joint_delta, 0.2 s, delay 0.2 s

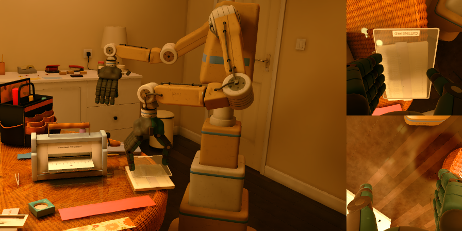R joints 51 12 46 14 -95 -84, 662 -241 887, 0 0 -100, 0 100 0, 156, tips 0 -96 181, 43 93 184, 14 93 184, -14 93 184, -43 93 184. L joints -21 48 114 45 -87 34, 260 459 811, -1 -1 -100, -92 -39 1, 108, tips 0 71 180, 43 -63 183, 14 -63 183, -14 -63 183, -43 -63 183. Torso joints 607. Camera -71 1832 1362, 17 -95 -25, -98 -19 6

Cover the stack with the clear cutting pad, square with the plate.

R500501500501501499500 L483522449519561512485t500475500i500509500m500509500r500509500l500509500
